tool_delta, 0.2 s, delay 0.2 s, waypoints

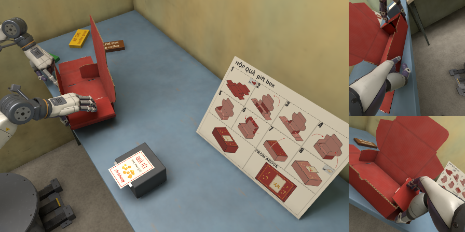R -336 725 637, 16 96 24, 76 -27 59, 90, tips 15 -5 125, 21 100 125, 4 100 125, -12 100 121, -28 100 105. L -550 789 893, -8 100 5, -83 -9 55, 0, tips 38 -83 86, 25 -143 98, 6 -40 64, -9 -38 59, -21 -37 54. Camera 1604, 0 76 65, 100 1 0

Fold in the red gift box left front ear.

R499496509504500500484t500500500i500496501m499492502r500500501l500500500 L496458496501496533500t501500500i505496494m500500501r500500500l499499501
